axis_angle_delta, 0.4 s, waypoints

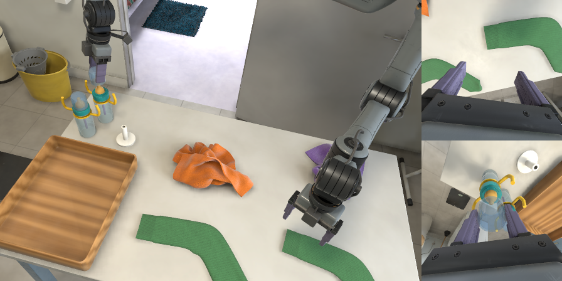R 479 -517 211, 20 -7 -98, 32 95 -1, 49. L 473 275 184, 0 0 -100, 0 100 0, 94. Base. Camera 957 283 926, -54 -36 -76, -63 77 9

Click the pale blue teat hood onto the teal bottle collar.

right position: 0.0 0.0 -1.5; gripper: 4.0
base: 0.0 0.0 0.0
